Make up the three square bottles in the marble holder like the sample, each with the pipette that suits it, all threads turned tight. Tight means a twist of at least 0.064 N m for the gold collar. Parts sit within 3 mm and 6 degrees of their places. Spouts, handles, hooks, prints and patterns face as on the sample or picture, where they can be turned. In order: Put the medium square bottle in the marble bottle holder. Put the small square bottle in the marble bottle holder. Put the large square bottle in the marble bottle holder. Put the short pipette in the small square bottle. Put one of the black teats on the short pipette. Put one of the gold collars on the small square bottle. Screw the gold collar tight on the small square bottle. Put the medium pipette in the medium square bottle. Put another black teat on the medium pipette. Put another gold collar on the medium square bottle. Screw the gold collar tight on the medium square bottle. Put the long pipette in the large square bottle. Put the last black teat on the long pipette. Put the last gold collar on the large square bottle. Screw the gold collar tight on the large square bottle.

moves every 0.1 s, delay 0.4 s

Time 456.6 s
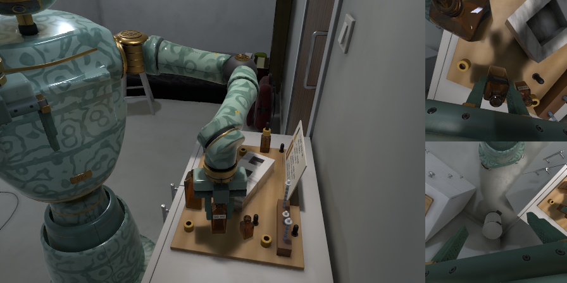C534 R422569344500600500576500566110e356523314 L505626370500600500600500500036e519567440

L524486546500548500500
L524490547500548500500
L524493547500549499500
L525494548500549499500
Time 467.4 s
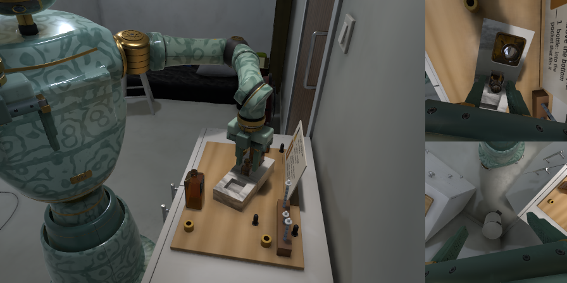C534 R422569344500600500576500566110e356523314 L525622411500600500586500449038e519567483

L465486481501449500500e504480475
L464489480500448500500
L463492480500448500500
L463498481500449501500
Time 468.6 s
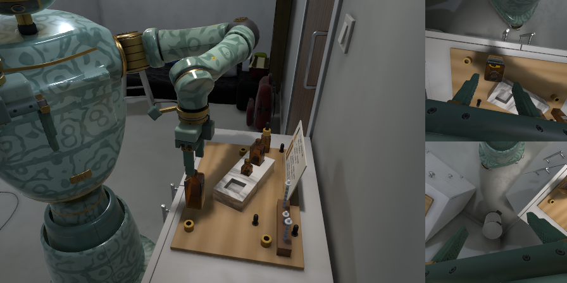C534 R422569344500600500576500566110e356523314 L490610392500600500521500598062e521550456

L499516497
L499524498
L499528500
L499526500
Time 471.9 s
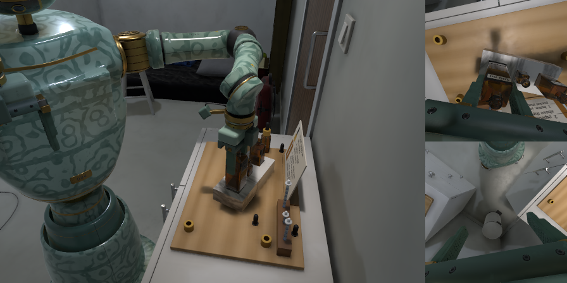C534 R422569344500600500576500566110e356523314 L516616398500600500555500584044e521558469

L499504500
L499504500
L500504501
L500502501
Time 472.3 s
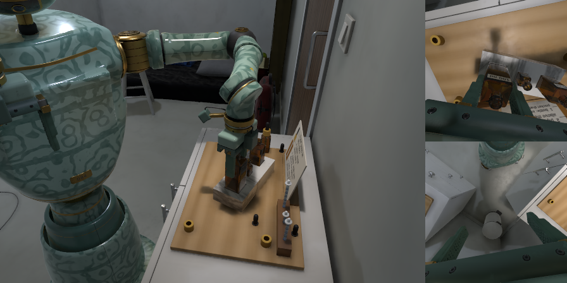C534 R422569344500600500576500566110e356523314 L516619398500600500554500584044e521559469

hold
hold
L499500500500500500512
hold
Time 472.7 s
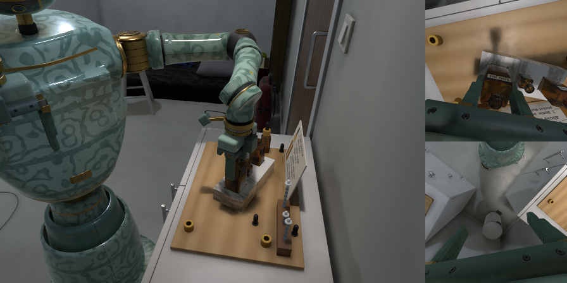C534 R422569344500600500576500566110e356523314 L516620398500600500554500584044e521560469

hold
hold
L500493500
L500482501
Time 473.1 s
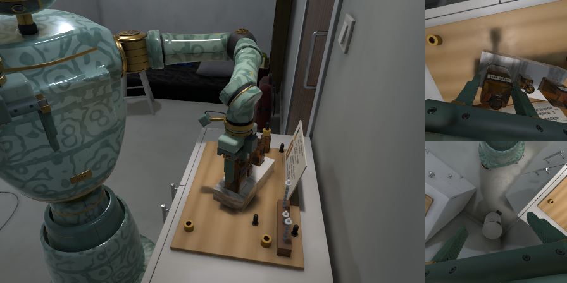C534 R422569344500600500576500566110e356523314 L516621398500600500554500584056e521560469

L500470500
L500462500500499500500
L508464492500497499468
L520474480500493500500
L529488470501490500500
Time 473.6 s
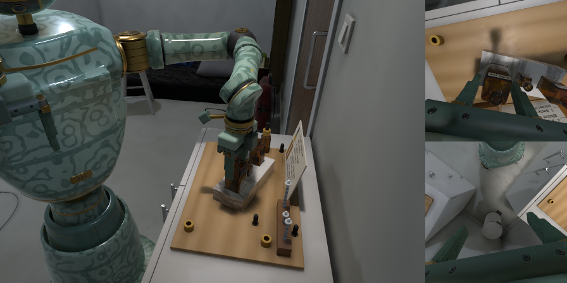C534 R422569344500600500576500566110e356523314 L516615398500600500554500584056e521557470

L536498463501488500500
L538507460500487500500
L538515460499487499500
L533525466499488499500
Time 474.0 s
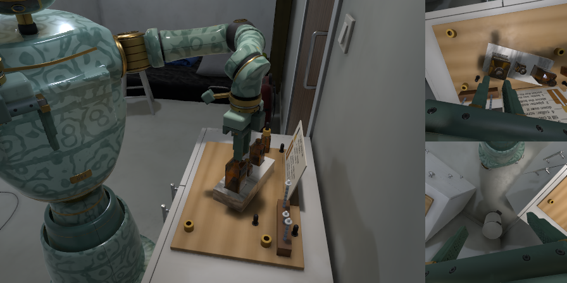C534 R422569344500600500576500566110e356523314 L522602392500600500548500588024e521551462

L526535474499488499500
L517537484499490498500
L507531493499493498500
L501520499500496499500
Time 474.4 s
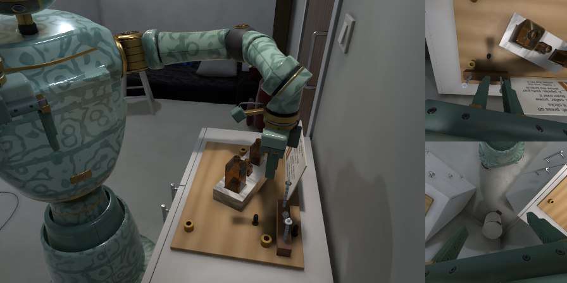C534 R422569344500600500576500566110e356523314 L539608374499600501529500596024e519555443

L500509501
hold
hold
hold
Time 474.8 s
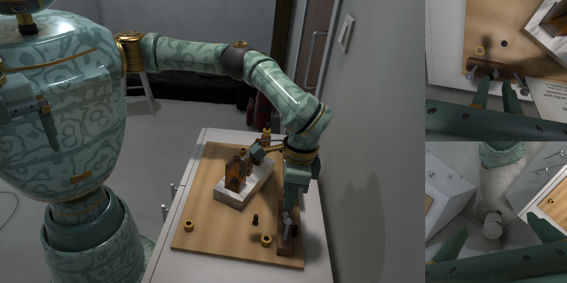C534 R422569344500600500576500566110e356523314 L544621369499600501518500598024e518561436

L499508500
L499516500
L500513500
L500505500499500500476
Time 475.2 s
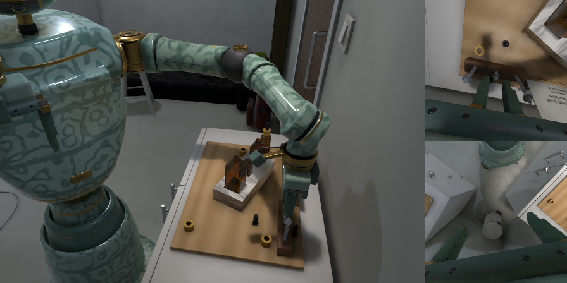C534 R422569344500600500576500566110e356523314 L544622369500600500518500598024e518562436

hold
hold
hold
L500497501
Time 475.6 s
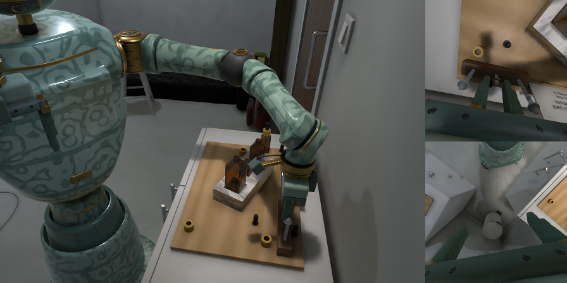C534 R422569344500600500576500566110e356523314 L544627369500600500518500598019e518564436

L500485501
L499471501
L499454500
L499444502
L495446512
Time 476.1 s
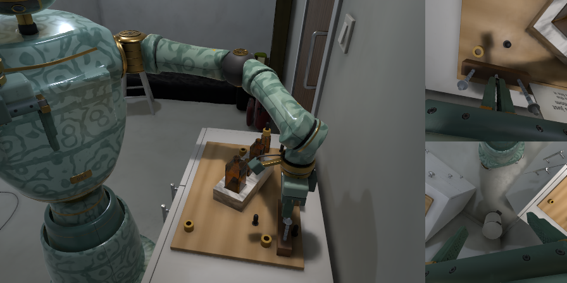C534 R422569344500600500576500566110e356523314 L544626369500600500518500598005e518563437

L489455525
L483467540501500500500
L477478551
L474489557
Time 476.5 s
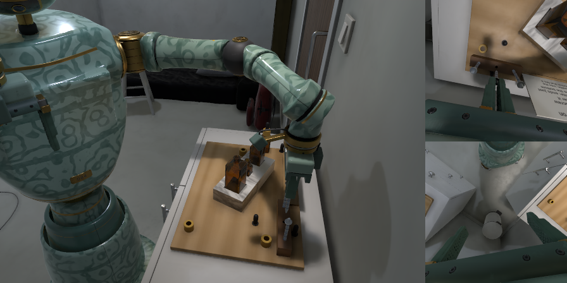C534 R422569344500600500576500566110e356523314 L543605370500600499518501598005e518553439

L474499558
L476512555
L479522548
L486526530
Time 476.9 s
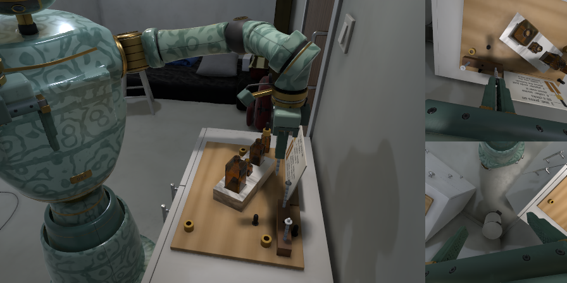C534 R422569344500600500576500566110e356523314 L535592388501600499518501598005e521547462

L493525513
L497516503
L499505501
hold
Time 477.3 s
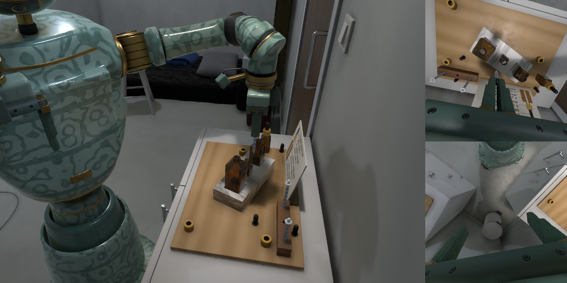C534 R422569344500600500576500566110e356523314 L526600410501600500518500598005e519552482

hold
L500505500
L500510499
L500515500
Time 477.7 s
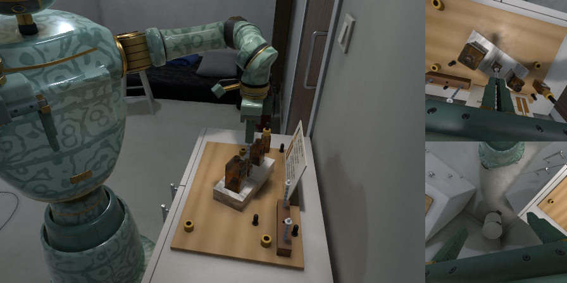C534 R422569344500600500576500566110e356523314 L525604411500600500518500598005e518554483

L500519500
L500522500
L499522500
L499518501
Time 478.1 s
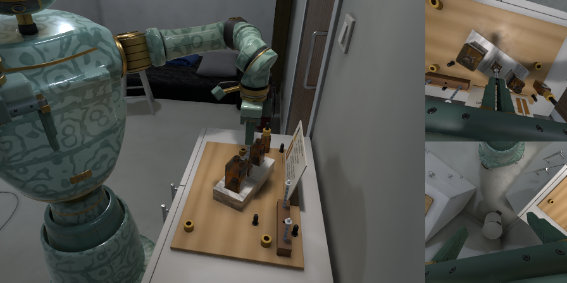C534 R422569344500600500576500566110e356523314 L525607411500600500518500598005e519555483

L500513501
hold
L499501500
hold
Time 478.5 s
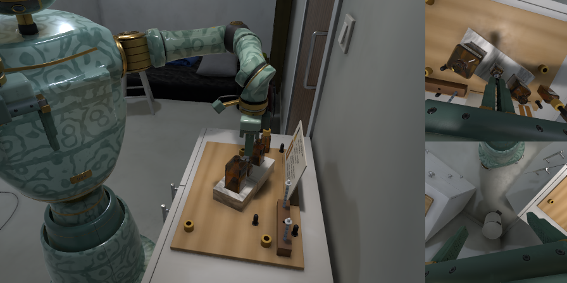C534 R422569344500600500576500566110e356523314 L525617411500600500518500598005e519558482

hold
L500499501500500500515
hold
L500500500
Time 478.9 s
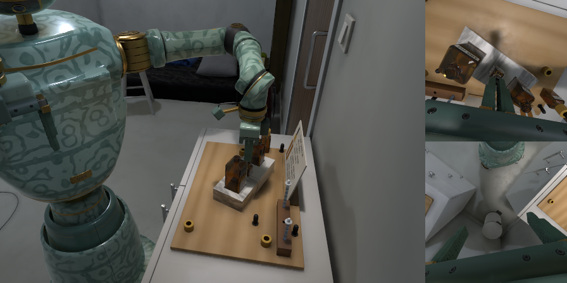C534 R422569344500600500576500566110e356523314 L525619411500600500518500598005e519559483

hold
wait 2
L500497500
L500487500
L500477498500500500506
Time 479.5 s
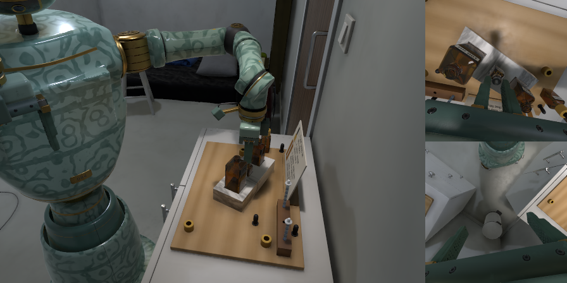C534 R422569344500600500576500566110e356523314 L525619411500600500518500598020e519559483

L500474485
L501479469
L503490454
L504501444
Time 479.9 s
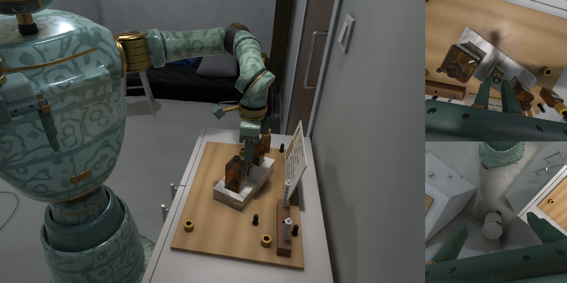C534 R422569344500600500576500566110e356523314 L525614411500600500518500598022e519557482

L504513443
L503523447
L502535462
L501544477
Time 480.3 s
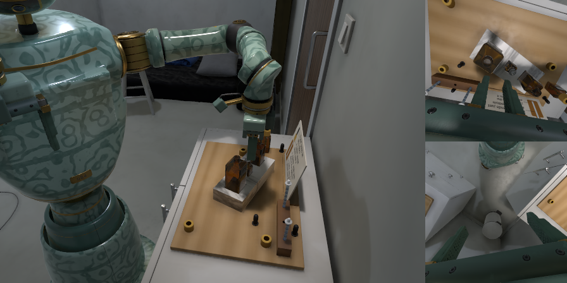C534 R422569344500600500576500566110e356523314 L526609395500600501518499598026e522554464

L501540491
L500530498
L500515501
hold
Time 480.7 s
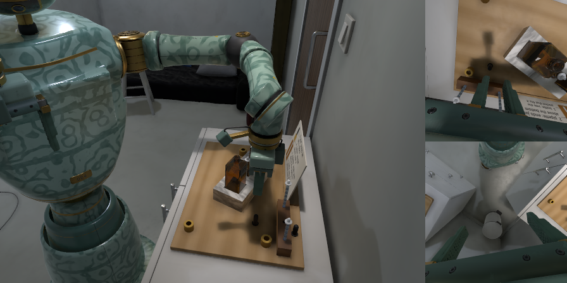C534 R422569344500600500576500566110e356523314 L528620376500600501518499598026e520561446

L500500501
hold
L500501500
L499508500
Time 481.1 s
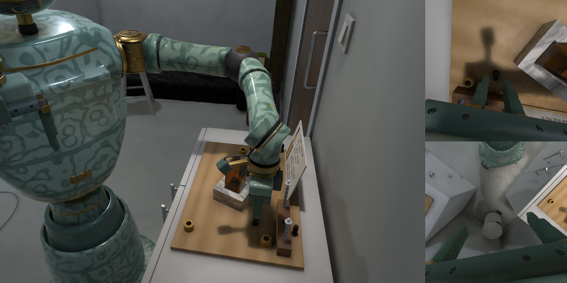C534 R422569344500600500576500566110e356523314 L528631374500600501518499598026e520565445

L499515500
L499518500
L499517500e499505498
L500511500499500500500
